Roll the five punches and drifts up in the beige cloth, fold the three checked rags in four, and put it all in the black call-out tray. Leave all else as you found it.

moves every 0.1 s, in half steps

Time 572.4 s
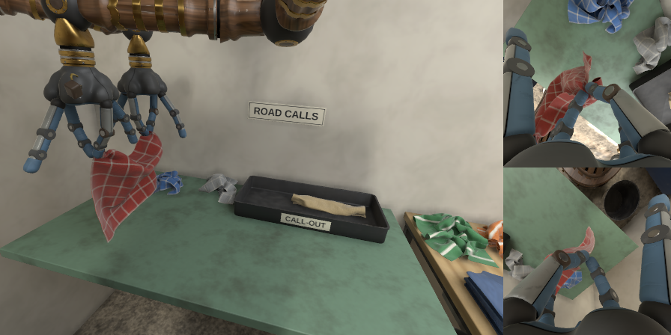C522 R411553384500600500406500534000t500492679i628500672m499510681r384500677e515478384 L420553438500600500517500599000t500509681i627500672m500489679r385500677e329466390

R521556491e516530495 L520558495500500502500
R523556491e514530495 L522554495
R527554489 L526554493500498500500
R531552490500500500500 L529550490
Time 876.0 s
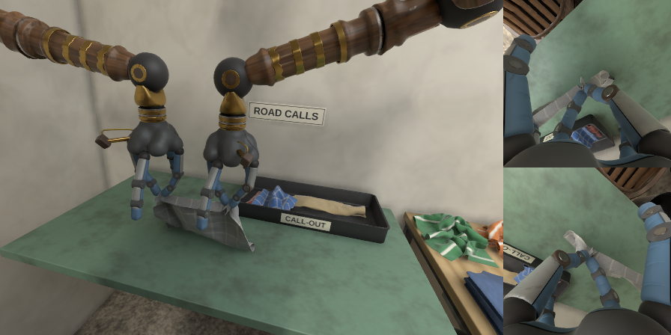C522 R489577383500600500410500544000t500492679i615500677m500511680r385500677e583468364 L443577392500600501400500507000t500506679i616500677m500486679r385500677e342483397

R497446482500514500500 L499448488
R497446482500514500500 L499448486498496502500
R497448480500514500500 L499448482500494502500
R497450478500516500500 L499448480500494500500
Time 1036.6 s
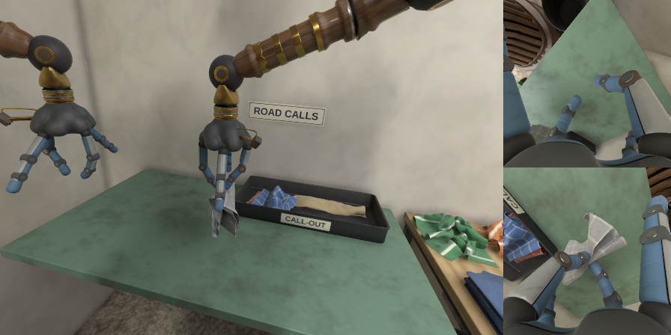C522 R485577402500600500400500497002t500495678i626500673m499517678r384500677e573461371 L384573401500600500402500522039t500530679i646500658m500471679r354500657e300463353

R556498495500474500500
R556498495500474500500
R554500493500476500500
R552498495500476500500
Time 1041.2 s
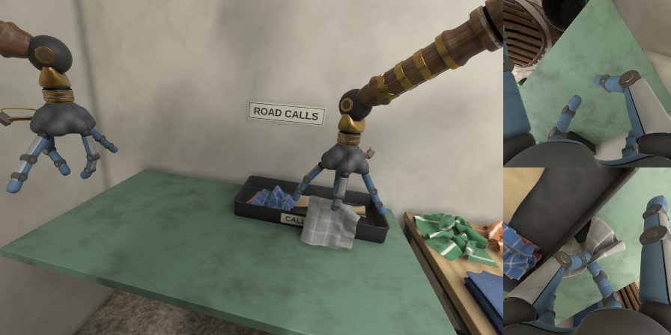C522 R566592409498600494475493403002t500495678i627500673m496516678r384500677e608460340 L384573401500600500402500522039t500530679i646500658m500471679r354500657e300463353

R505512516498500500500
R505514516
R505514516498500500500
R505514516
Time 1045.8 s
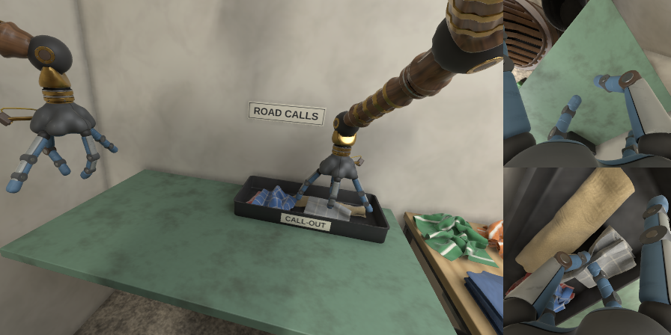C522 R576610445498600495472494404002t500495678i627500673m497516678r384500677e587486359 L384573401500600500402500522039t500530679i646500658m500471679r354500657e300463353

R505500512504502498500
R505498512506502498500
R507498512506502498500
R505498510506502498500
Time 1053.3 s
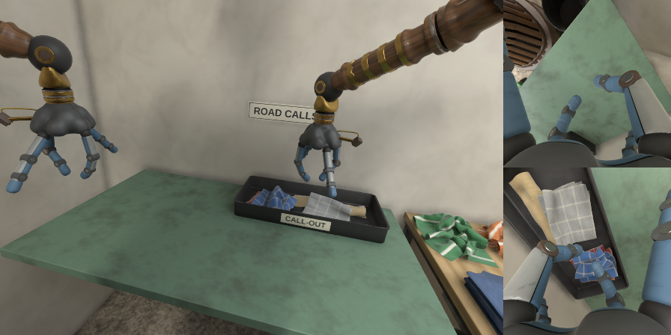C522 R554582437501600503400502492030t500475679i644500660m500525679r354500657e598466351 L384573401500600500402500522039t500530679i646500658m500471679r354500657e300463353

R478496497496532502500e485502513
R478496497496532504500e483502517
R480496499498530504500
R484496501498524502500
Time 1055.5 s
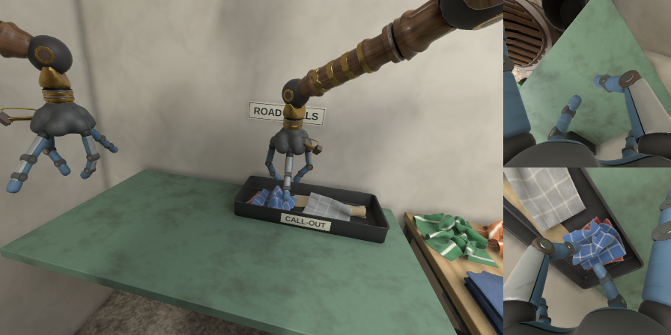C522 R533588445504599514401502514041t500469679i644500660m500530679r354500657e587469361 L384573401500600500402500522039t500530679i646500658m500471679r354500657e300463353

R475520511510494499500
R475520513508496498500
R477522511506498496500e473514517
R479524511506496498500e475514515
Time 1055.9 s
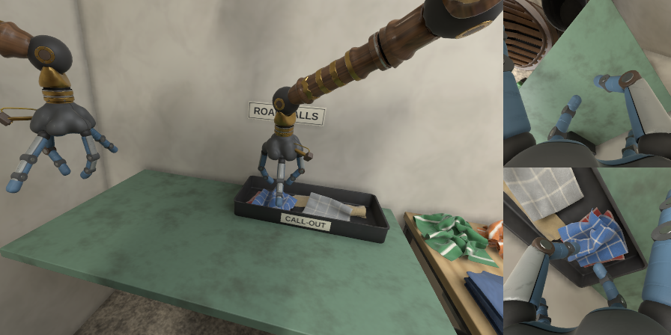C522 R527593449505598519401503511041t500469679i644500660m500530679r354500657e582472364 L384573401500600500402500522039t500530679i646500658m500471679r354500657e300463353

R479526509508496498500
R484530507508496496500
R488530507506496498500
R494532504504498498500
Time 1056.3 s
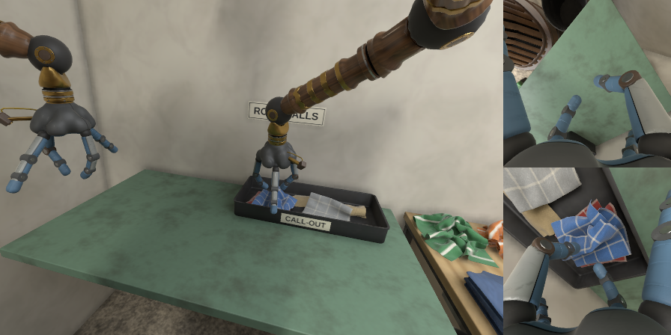C522 R524600451506597524400504508041t500469679i644500660m500530679r354500657e578477366 L384573401500600500402500522039t500530679i646500658m500471679r354500657e300463353

R498534498504498498500
R500536498e484526507
R500534498
R500526498
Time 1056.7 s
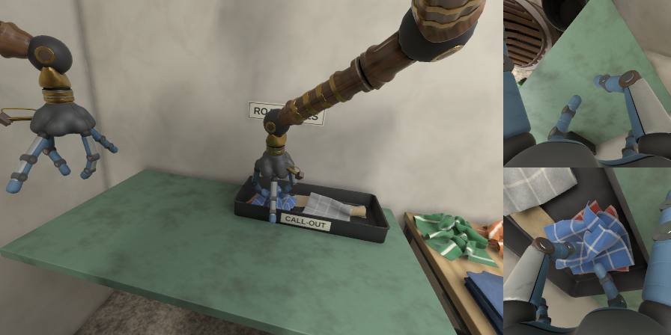C522 R523608451506597525400505508041t500469679i644500660m500530679r354500657e576482367 L384573401500600500402500522039t500530679i646500658m500471679r354500657e300463353

R500516498
R502508498
hold
hold
hold
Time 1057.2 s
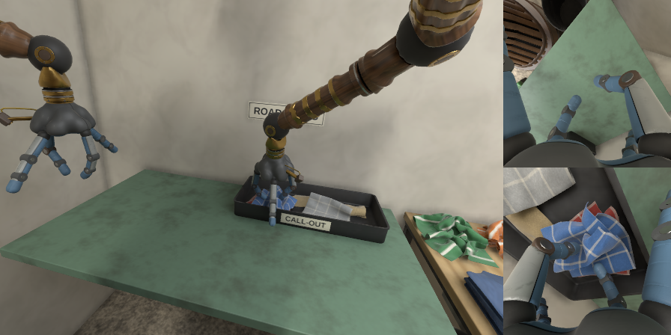C522 R524610452506597525400505508041t500469679i644500660m500530679r354500657e575484367 L384573401500600500402500522039t500530679i646500658m500471679r354500657e300463353

Rt500505500i502500498m500494500
hold
Rt500505500m500494500
Rt500505500m500494499
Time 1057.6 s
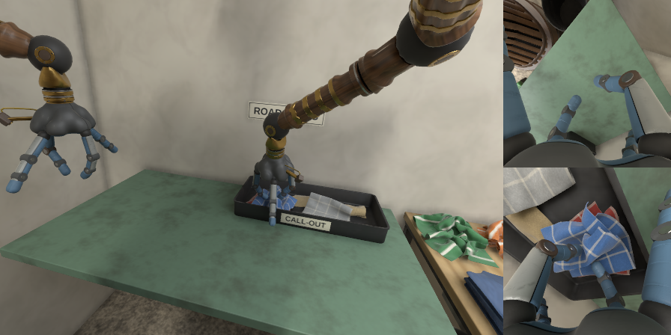C522 R524610452506597525400505508032t500474679i643500661m500525679r354500657e575484367 L384573401500600500402500522039t500530679i646500658m500471679r354500657e300463353

Rt500505500m500494499
Rt500505500m500494500
Rt500505500m500495500
Rt500505500m500495500
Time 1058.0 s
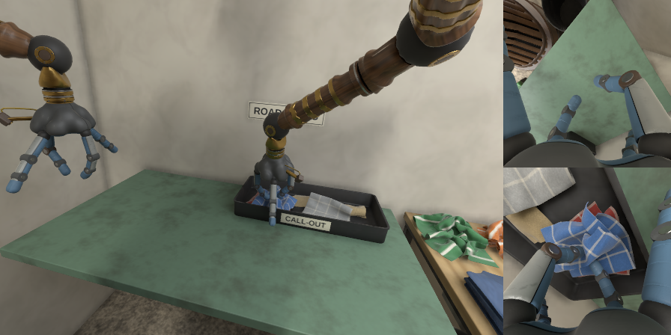C522 R524610452506597525400505508018t500481679i643500661m500519679r354500657e575484367 L384573401500600500402500522039t500530679i646500658m500471679r354500657e300463353

Rt500505500m500494500
Rt500505500m500494500
Rt500505500m500494500
Rt500505500m500494500
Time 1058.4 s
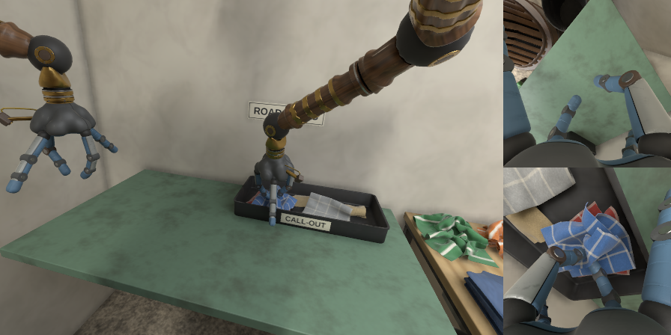C522 R524610452506597525400505508006t500487679i643500661m500512679r354500657e575484367 L384573401500600500402500522039t500530679i646500658m500471679r354500657e300463353

Rt500506500m500494500
Rt500506500m500493501
Rt500506499m500492500
Rt500508500m500491499
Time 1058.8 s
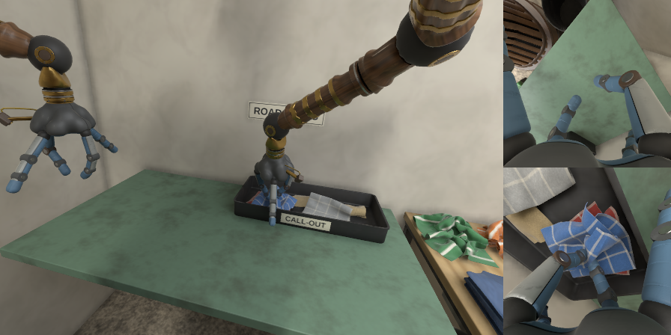C522 R524610452506597525400505508001t500490681i643500661m500510683r354500657e575484367 L384573401500600500402500522039t500530679i646500658m500471679r354500657e300463353

Rt500509498m500491496
Rt500511493i501500499m500483492r504500503
Rt500515490i497500503m500476488r507500506
Rt500516489i493500506m500473486r508500506
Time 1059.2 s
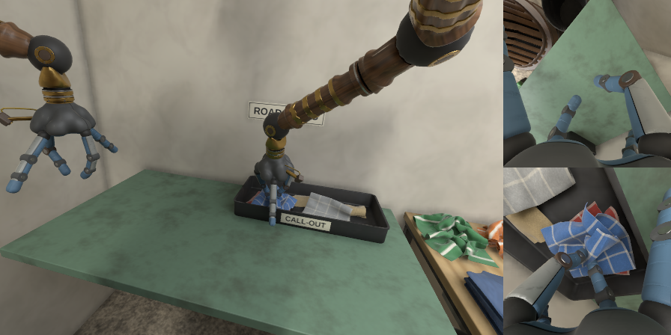C522 R524610452506597525400505508000t500489682i641500662m500508683r358500661e575484367 L384573401500600500402500522039t500530679i646500658m500471679r354500657e300463353

Rt500518490i492500506r508500506
Ri492500506r508500506
Ri493500505r508500505
Ri493500505r508500505
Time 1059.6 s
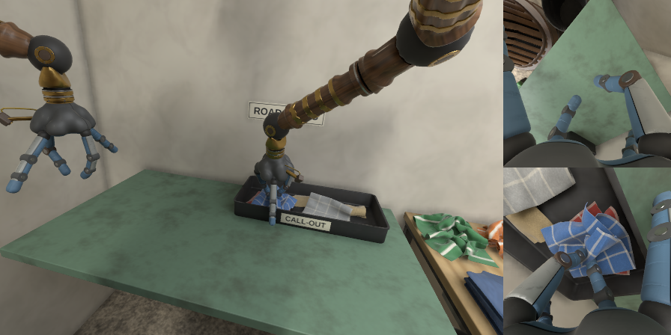C522 R524610452506597525400505508000t500488683i631500669m500508683r368500668e575484367 L384573401500600500402500522039t500530679i646500658m500471679r354500657e300463353

Ri495500503r508500505
Rr508500505
Ri500499500r508500504
R500496498i497500501r508500504
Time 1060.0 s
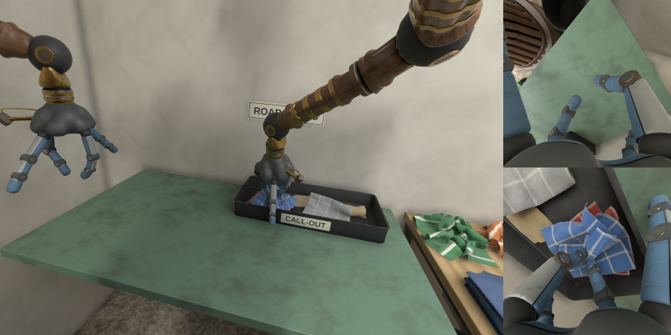C522 R524610452506597525400505508000t500488683i627500672m500508683r376500673e575484367 L384573401500600500402500522039t500530679i646500658m500471679r354500657e300463353

R500490498r508500504
R500484498500502502500i497500501
R500478498498502502500i495500502
R498474500i494500503
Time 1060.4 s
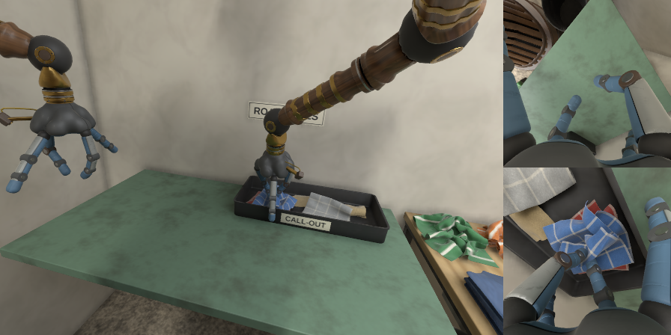C522 R523606452506597524400504509000t500488683i622500674m500508683r384500677e576482367 L384573401500600500402500522039t500530679i646500658m500471679r354500657e300463353

R498474500498500500500i493500503
R498476498i494500503e491484510
R496476498498500500500e494484506
R494474500498500502500i498500501e496490504
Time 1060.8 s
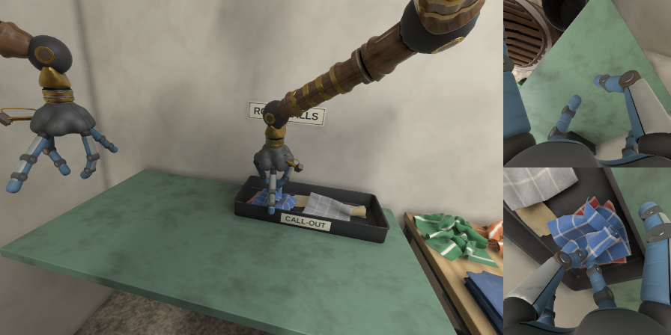C522 R522601452506597523400504509000t500488683i616500677m500508683r384500677e576478368 L384573401500600500402500522039t500530679i646500658m500471679r354500657e300463353

R496474500496500502500
R498474500
R496474498498500500500
R494478498498500502500
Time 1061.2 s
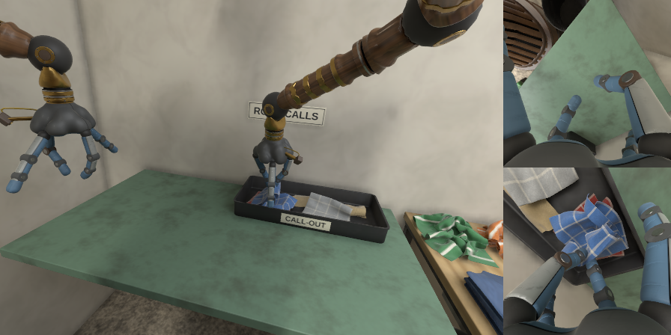C522 R521596452505598521400504508000t500488683i615500677m500508683r384500677e576475368 L384573401500600500402500522039t500530679i646500658m500471679r354500657e300463353

R496484500
R500490498
hold
hold
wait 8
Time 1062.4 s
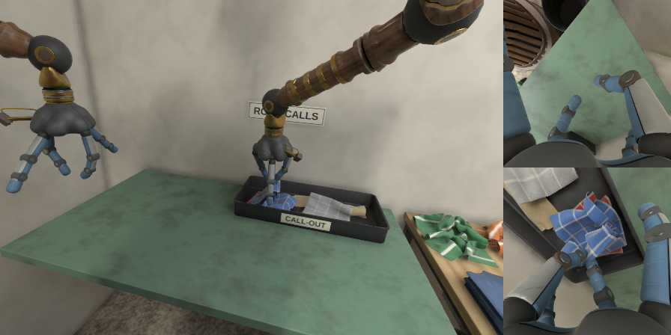C522 R520594452505598520400503508000t500488683i615500677m500508683r384500677e577474368 L384573401500600500402500522039t500530679i646500658m500471679r354500657e300463353

R500490498
R498478498
R498466498498500500500
R496458498e496476506
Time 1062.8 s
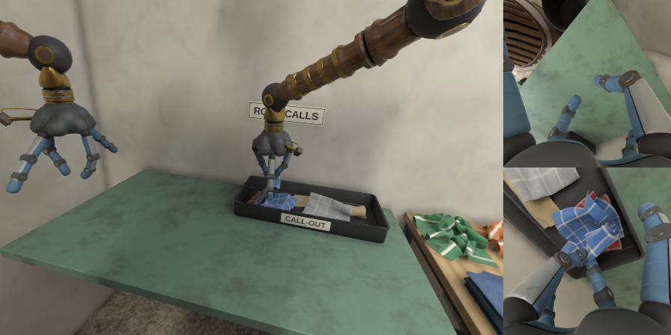C522 R520589452505598519400503508000t500488683i615500677m500508683r384500677e577472368 L384573401500600500402500522039t500530679i646500658m500471679r354500657e300463353

R498454496498500500500e498472504
R500454496e500472502
R502456496498500500500
R504456496
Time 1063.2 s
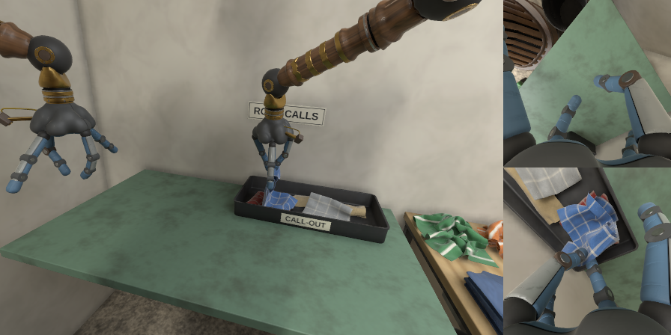C522 R520579452505598518400504508000t500488683i615500677m500508683r384500677e578465368 L384573401500600500402500522039t500530679i646500658m500471679r354500657e300463353

R508452496498500500500
R508454492
R510456493
R510456493e506476496 Le502500506
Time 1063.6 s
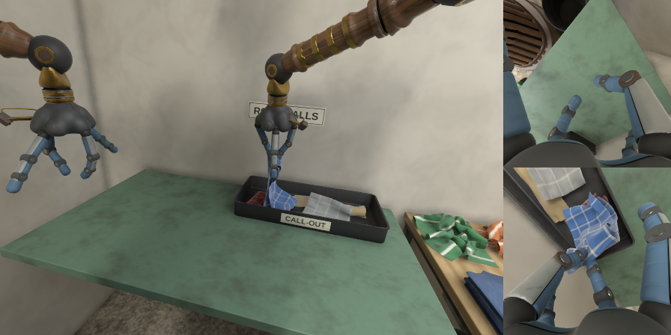C522 R521571451505598518400504508000t500488683i615500677m500508683r384500677e581460366 L384573401500600500402500522039t500530679i646500658m500471679r354500657e300463353

R512456493498500502500e504470496
R512454493e506474494
R510454495498498500500
R508456492496498500500
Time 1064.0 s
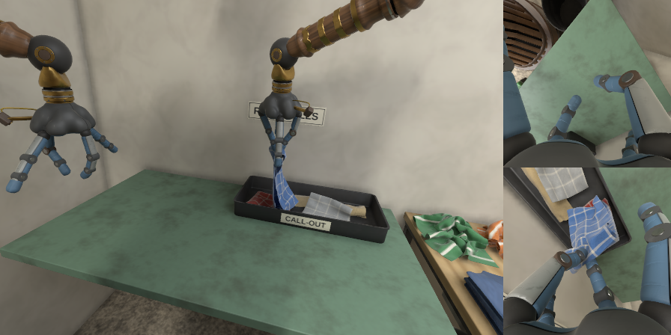C522 R523561450505598517400503508000t500488683i615500677m500508683r384500677e583453364 L384573401500600500402500522039t500530679i646500658m500471679r354500657e300463353

R509456490
R509456488498498500500
R507456488498496500500
R507454488496496500500e500474496
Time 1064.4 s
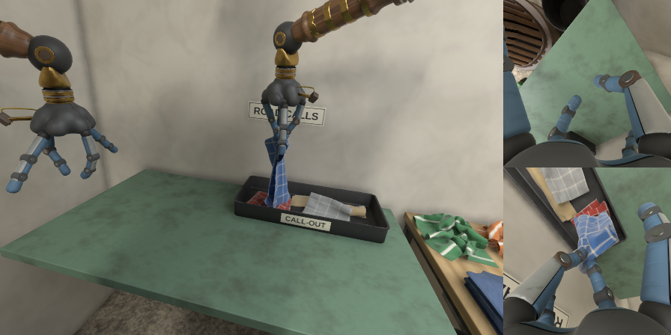C522 R525551448504599515400504506000t500488683i615500677m500508683r384500677e586448362 L384573401500600500402500522039t500530679i646500658m500471679r354500657e300463353

R503454486496496502500
R499456484496494502500
R495460482496492500500
R491460481494492500500
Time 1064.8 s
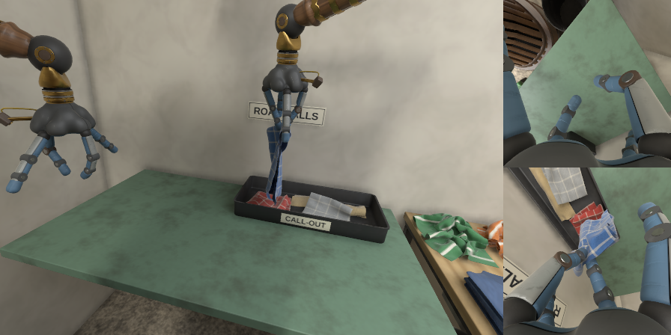C522 R524542446503599512400503501000t500488683i615500677m500508683r384500677e587442360 L384573401500600500402500522039t500530679i646500658m500471679r354500657e300463353

R487464477494490502500e494484502
R483468473494490500500e494480500
R480474469494490500500e494488502
R478480467494490500500e496496502
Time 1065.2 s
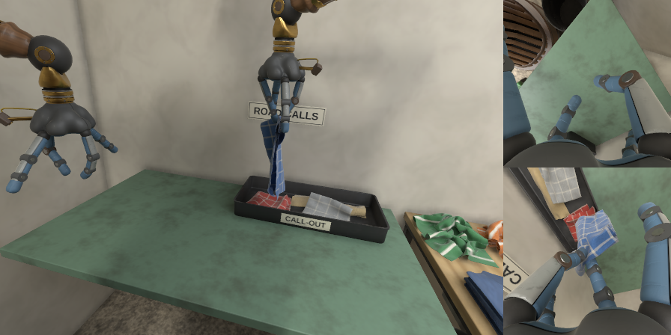C522 R520535439503600508400503493000t500488683i615500677m500508683r384500677e586438359 L384573401500600500402500522039t500530679i646500658m500471679r354500657e300463353

R478490469496486502500e496500504
R478496473496482502500e494502506
R474498470496480500500e492502508
R470498470498480500500e492502508
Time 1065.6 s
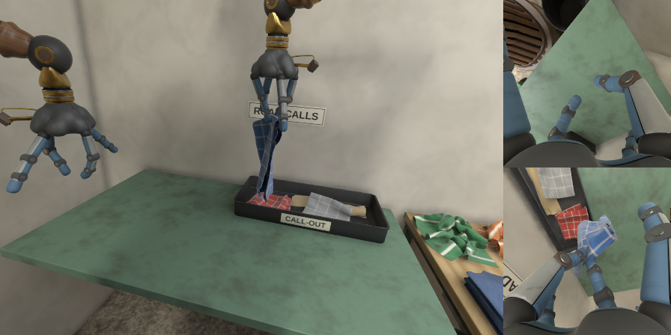C522 R514534433502600505402503479000t500488683i615500677m500508683r384500677e586437359 L384573401500600500402500522039t500530679i646500658m500471679r354500657e300463353

R468498470498482500500
R466498468498482500500
R466498468498484500500
R468500470498486502500
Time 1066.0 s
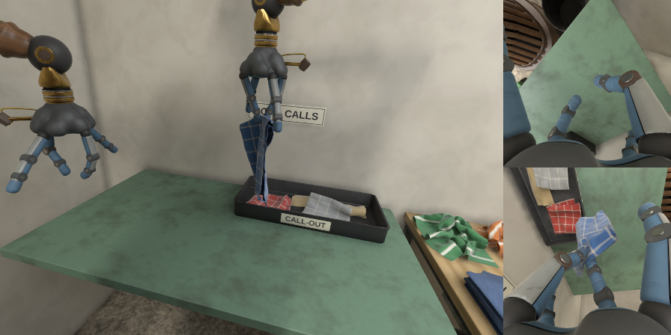C522 R506534427501600504406503466000t500488683i615500677m500508683r384500677e584437360 L384573401500600500402500522039t500530679i646500658m500471679r354500657e300463353

R468500470498486502500e485502511
R468498472498486500500e481498513
R466498470498486500500e481500513
R466498470498486500500
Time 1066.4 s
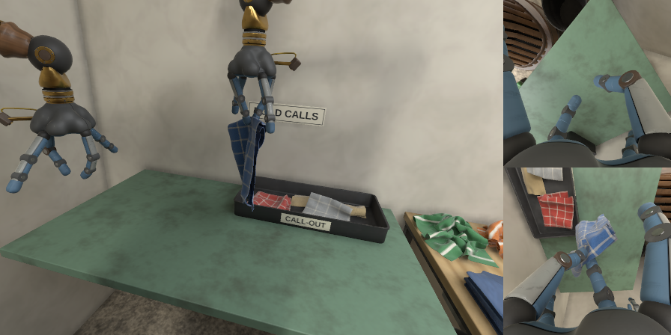C522 R498534421501600503410502456000t500488683i615500677m500508683r384500677e582436362 L384573401500600500402500522039t500530679i646500658m500471679r354500657e300463353

R468498470498486500500
R468498470498486502500
R466500470498488502500
R466500470498488500500e479500515
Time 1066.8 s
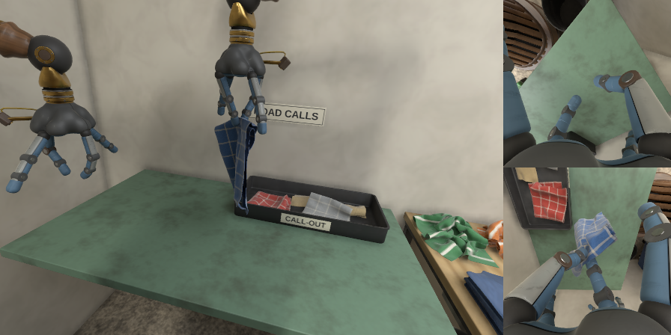C522 R490535415500600501415501447000t500488683i615500677m500508683r384500677e579437364 L384573401500600500402500522039t500530679i646500658m500471679r354500657e300463353

R466498470498486500500
R468496470498484500500
R468498468498484500500
R468498468498484502500
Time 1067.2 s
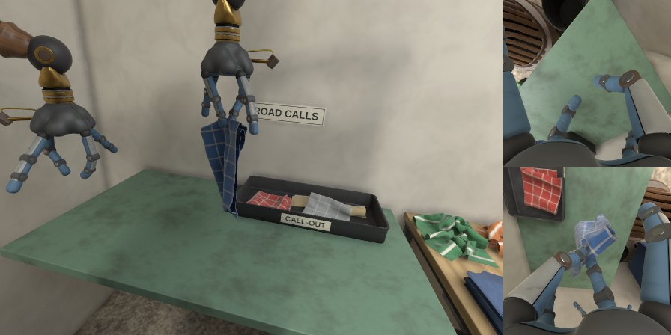C522 R483534409501600500422501438000t500488683i615500677m500508683r384500677e575437367 L384573401500600500402500522039t500530679i646500658m500471679r354500657e300463353

R468500468498484502500e479502513
R470500468500484500500
R470498468500484500500
R468498468500484500500
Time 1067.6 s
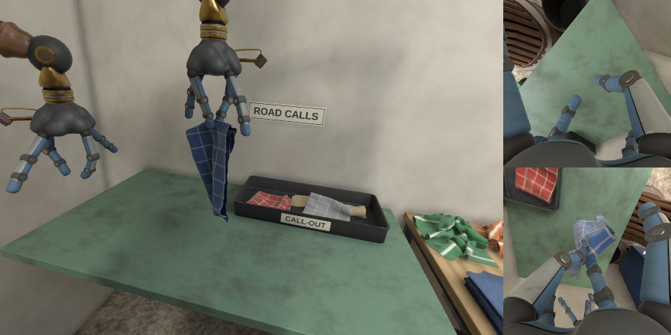C522 R475534402500600500430500428000t500488683i615500677m500508683r384500677e571436369 L384573401500600500402500522039t500530679i646500658m500471679r354500657e300463353

R468500466500482500500
R470502466500482502500e475506513
R470502466500482502500e473504513
R470502466500484500500e475504513
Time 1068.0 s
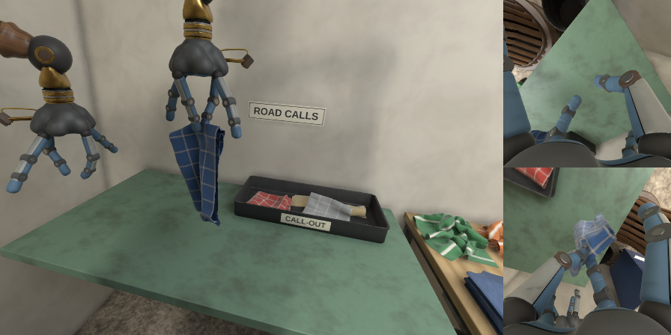C522 R469535396500600500440500420000t500488683i615500677m500508683r384500677e566437372 L384573401500600500402500522039t500530679i646500658m500471679r354500657e300463353

R470502466500484500500e471506514
R470504466500482500500e473508515
R470504466500482502500e475508513
R470504466500482502500
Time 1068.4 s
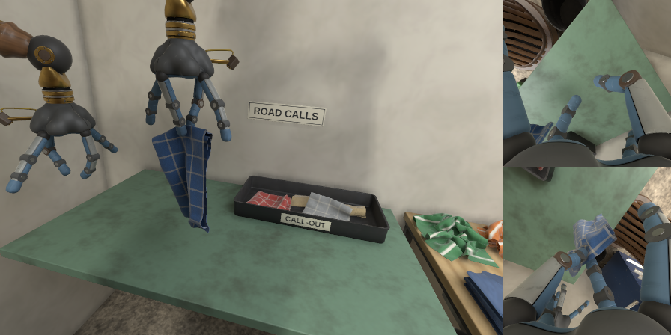C522 R461536389500600500452500412000t500488683i615500677m500508683r384500677e561437374 L384573401500600500402500522039t500530679i646500658m500471679r354500657e300463353

R472504466500482500500
R472504464500482500500
R472504464500482500500
R472504466500482500500e469508512
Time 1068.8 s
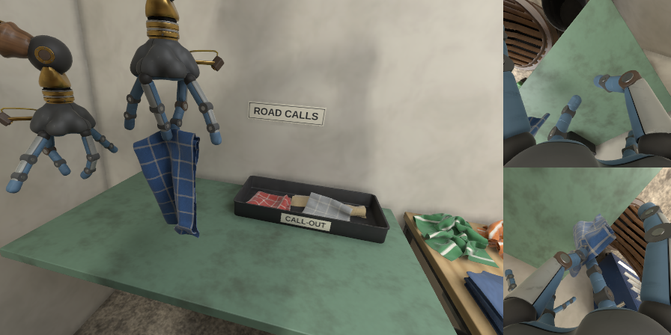C522 R455537383500600500463500407000t500488683i615500677m500508683r384500677e555439377 L384573401500600500402500522039t500530679i646500658m500471679r354500657e300463353

R478504473500484500500e477502509
R487502481500490502500
R495500490
hold
